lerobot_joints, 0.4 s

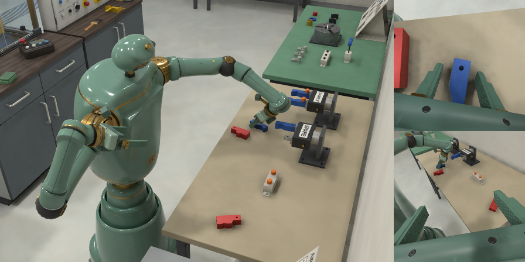R joints 7 68 68 126 -80 112 -52, 284 -330 395, 45 78 -43, 89 -45 10, 110. L joints 97 42 -113 60 145 -132 42, 482 429 21, -55 24 -80, 40 91 -1, 54. Torso joints 284. Base. Camera 938 -1336 1240, -32 75 -57, 92 39 -1
{"right_j1.pos": 7.2, "right_j2.pos": 67.5, "right_j3.pos": 68.5, "right_j4.pos": 126.4, "right_j5.pos": -79.8, "right_j6.pos": 112.1, "right_j7.pos": -52.1, "right_grip.pos": 100, "left_j1.pos": 97.0, "left_j2.pos": 41.8, "left_j3.pos": -112.6, "left_j4.pos": 60.3, "left_j5.pos": 145.2, "left_j6.pos": -132.2, "left_j7.pos": 41.6, "left_grip.pos": 49, "t1.pos": 284.2, "forward.pos": 0.0, "left.pos": 0.0, "turn_left.pos": 0.0}

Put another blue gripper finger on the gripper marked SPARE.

{"right_j1.pos": 7.2, "right_j2.pos": 67.5, "right_j3.pos": 68.5, "right_j4.pos": 126.4, "right_j5.pos": -79.8, "right_j6.pos": 112.2, "right_j7.pos": -52.1, "right_grip.pos": 100, "left_j1.pos": 96.8, "left_j2.pos": 41.8, "left_j3.pos": -112.4, "left_j4.pos": 60.4, "left_j5.pos": 144.8, "left_j6.pos": -131.9, "left_j7.pos": 41.5, "left_grip.pos": 13, "t1.pos": 284.2, "forward.pos": 0.1, "left.pos": 0.0, "turn_left.pos": 0.0}
